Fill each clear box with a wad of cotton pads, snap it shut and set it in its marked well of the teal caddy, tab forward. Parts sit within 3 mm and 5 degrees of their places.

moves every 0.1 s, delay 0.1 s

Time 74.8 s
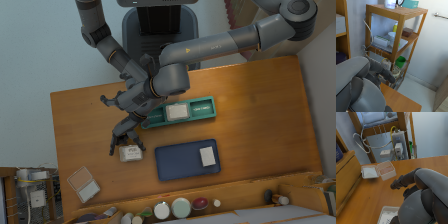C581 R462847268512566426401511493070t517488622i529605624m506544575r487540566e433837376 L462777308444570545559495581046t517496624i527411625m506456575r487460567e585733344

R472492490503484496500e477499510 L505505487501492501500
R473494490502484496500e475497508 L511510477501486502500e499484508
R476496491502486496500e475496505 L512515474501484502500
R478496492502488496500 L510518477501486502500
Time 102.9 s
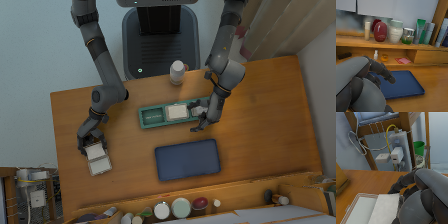C581 R432857270524565428403510477037t517510623i527583625m506544574r487540565e424840396 L524841295429568482483509598046t517496624i527411625m506456575r487460567e569838413

Rt500499500i500501500r500500501
Rt500496500i500503500
Rt500493500i501506500m500500501
Rt500492500i501506500r500500501
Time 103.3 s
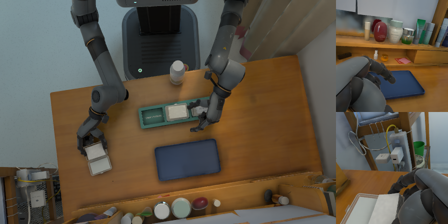C581 R431857270524565428403510477041t517508623i527586625m506544574r487540566e424840396 L524841295429568482483509598046t517496624i527411625m506456575r487460567e569838413

hold
Ri500502500
hold
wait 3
R521496508502500495500e504501501
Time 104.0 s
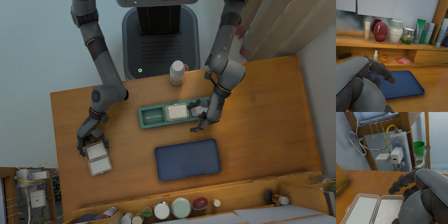C581 R431857270524565428403510477050t517501623i528591625m506544575r487540567e424840396 L524841295429568482483509598046t517496624i527411625m506456575r487460567e569838413

R538494515503500491500e502500500
R529500511503500494500e499500499
R511506504e498500500
R501506500
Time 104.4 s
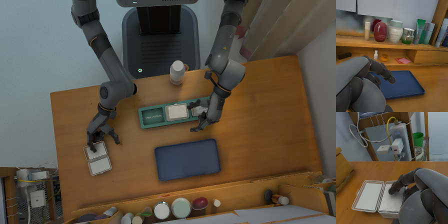C581 R442856274529565430404518478050t517501623i528591625m506544575r487540567e425840396 L524841295429568482483509598046t517496624i527411625m506456575r487460567e569838413

hold
R498500500
R497500501
hold
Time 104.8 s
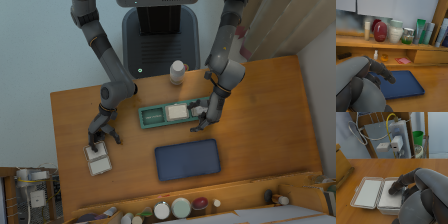C581 R442857274529566430404519478050t517501623i528591625m506544575r487540567e424840396 L524841295429568482483509598046t517496624i527411625m506456575r487460567e569838413

hold
hold
hold
R500490500t500503500i500498500 L500488500
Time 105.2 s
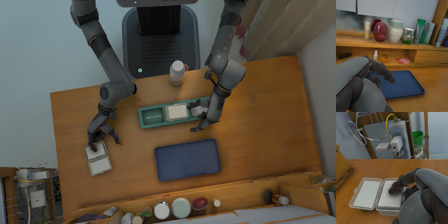C581 R442857274529566430404519478050t517501623i528591625m506544575r487540567e424840396 L524841295429568482483509598046t517496624i527411625m506456575r487460567e569838413

R499479501500499500500t500508501i499493501m500500499r500500498 L500478500
R497466502499497500500t500503500i500498500m500499500r500500499 L500483500
R494456503499493501500t500499500m500500501r500500501e488497495
R489457505499488501500m500500501r500500501e478494498
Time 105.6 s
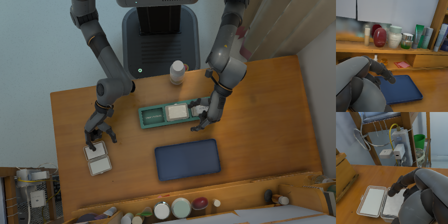C581 R441846275531565431405518474043t517506624i527587625m506543575r487540566e424840395 L524835295429568482483509598046t517496624i527411625m506456575r487460567e569838410

R486464507499483502500
R484477509499481502500i500501500
R484489509499481502500
R485497508498481502500
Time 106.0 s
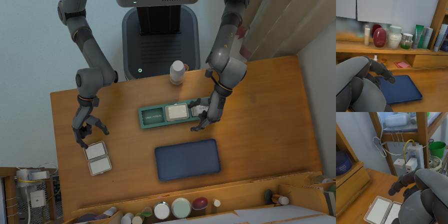C581 R435833278546565440414516451047t517503624i527589625m506544575r487540567e413836397 L524835295429568482483509598046t517496624i527411625m506456575r487460567e569838410

R485501508498481501500
R485509508499481501500
R485518507499481502500e469479519
R485531507498481502500e470477518
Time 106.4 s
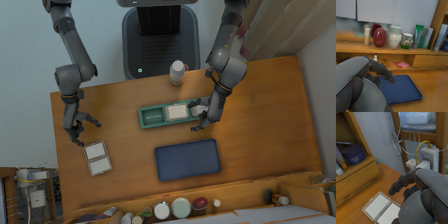C581 R430835282560565454432512428047t517503624i527589625m506544575r487540567e400830406 L524835295429568482483509598046t517496624i527411625m506456575r487460567e569838410

R486538507498483501500
R490526505499490501500
hold
R500501500
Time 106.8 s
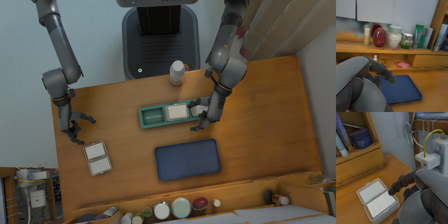C581 R425847285567566465447509415047t517503624i527589625m506544575r487540567e390822411 L524835295429568482483509598046t517496624i527411625m506456575r487460567e569838410

R500501500
R500501500
L497500499
L490500496500502501500
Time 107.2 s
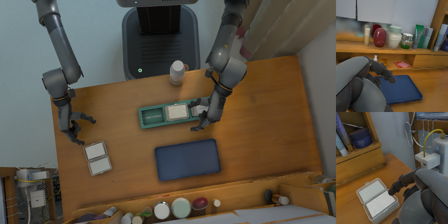C581 R425847285567566465447509416047t517503624i527589625m506544575r487540567e390821412 L524835295429568482483509598046t517496624i527411625m506456575r487460567e569838410

L479500493500505503500
L469500490500508504500e502500480
L459499487500511505500e504499472
L451500486500513506500e503498466
